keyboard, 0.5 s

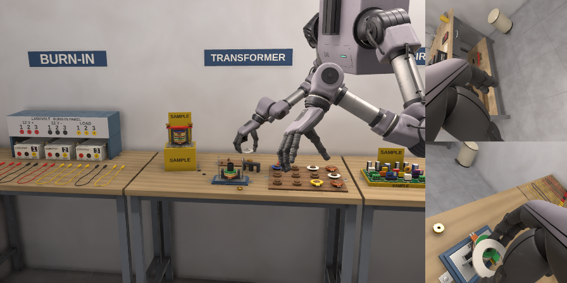R 150 539 1864, 0 100 0, -97 0 -25, 54, tips 15 11 125, 23 80 126, 5 79 125, -12 41 61, -27 39 55. L 235 335 1036, 22 95 -24, 96 -16 22, 96, tips 15 12 123, 26 -105 124, 5 -106 125, -16 -106 122, -40 -102 103. Base. Camera 686, 0 26 97, 100 2 0

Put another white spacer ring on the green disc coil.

R> a40 f1 q38 x15
